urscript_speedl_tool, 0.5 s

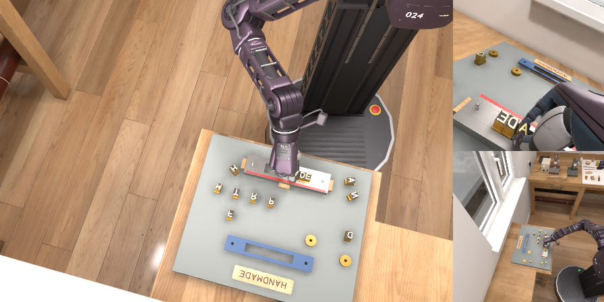R 168 1013 314, 30 95 -9, -25 -1 -97, 7, tips 13 25 104, 13 50 105, 5 38 53, -9 36 47, -18 35 42. Base. Camera 1071, 0 94 35, 100 0 0

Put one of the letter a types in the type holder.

speedl(in_tool([0.003, 0.000, 0.002, -0.01, -0.05, 0.00]), a=5)
rq_move(255)
set_thumb([0.000, 0.000, 0.000])
set_index([0.000, 0.000, 0.000])
set_middle([0.000, 0.000, 0.000])
set_ring([0.000, 0.000, 0.000])
set_little([0.000, 0.000, 0.000])
set_base([0.000, 0.000, 0.000])
